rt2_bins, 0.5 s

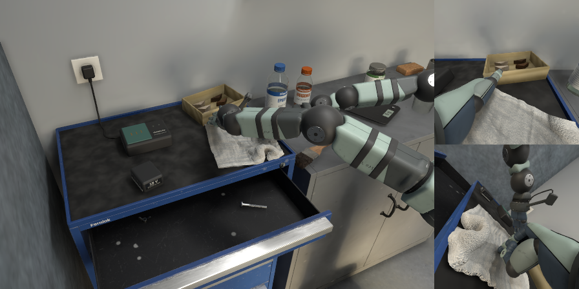R 590 282 157, 25 36 -90, 50 74 44, 0, tips 18 37 68, 15 39 104, 5 36 62, -8 34 56. L 702 329 159, 15 -67 -73, -94 -33 12, 23, tips 46 -87 63, 22 -119 84, 3 -127 88, -15 -122 81. Camera -87 864 806, 68 -41 -61, -51 -86 0

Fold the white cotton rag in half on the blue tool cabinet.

0 131 129 109 128 128 128 255 128 128 128 128 128 128 128 128 128 128 128 128 128 128 128 128 128 128 181 128 128 128 128 129 129 128 128 128 128 128 128
